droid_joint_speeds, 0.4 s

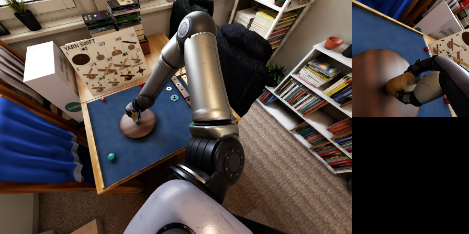R joints 132 40 9 118 14 18 -63, 475 -193 86, 0 1 -100, 97 26 0, 31, tips 12 17 104, 20 60 105, 5 61 105, -9 36 47. Torso joints 747. Base. Head -52 59. Camera 92 -55 664, 32 -40 -86, -78 -62 0

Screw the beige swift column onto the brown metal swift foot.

[-0.25, -0.51, 0.45, -0.09, 1.67, 1.19, 0.84, 0.79, 0.000, 0.000, 0.000, 0.000, 0.000, 0.000, 0.000, 0.000, 0.000, 0.000, 0.000, 0.000, -0.001, 0.000, 0.000, 0.000, 0.00, 0.00]
